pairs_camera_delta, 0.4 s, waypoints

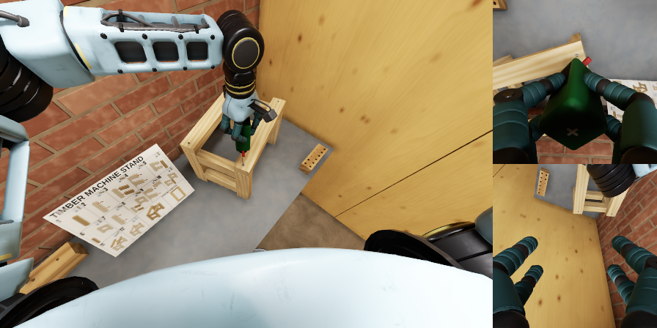R 59 -280 131, 14 7 99, -95 -28 15, 78, tips 19 -47 131, 19 47 131, -19 47 131, -19 -47 131. L -11 -87 467, 1 48 88, -67 66 -35, 16, tips 20 15 128, 19 -17 129, -19 -17 129, -19 17 129. Base. Camera 1595, 0 -51 -86

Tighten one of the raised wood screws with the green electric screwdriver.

R: position x=+0 y=+1 z=-1 rotation rx=-0.1 ry=+0.0 rz=+0.0 grip=-1 thumb thumb_x=+0 thumb_y=+0 thumb_z=+0 index index_x=+0 index_y=+0 index_z=+0 middle middle_x=+0 middle_y=+0 middle_z=+0 ring ring_x=+0 ring_y=+0 ring_z=+0 | L: position x=+0 y=+7 z=+10 rotation rx=+0.1 ry=+0.2 rz=+0.0 grip=-15 thumb thumb_x=-2 thumb_y=-34 thumb_z=-24 index index_x=+0 index_y=+49 index_z=-47 middle middle_x=+0 middle_y=+49 middle_z=-47 ring ring_x=+0 ring_y=-49 ring_z=-47 | base forward=+0 left=+0 turn_left=+0.0
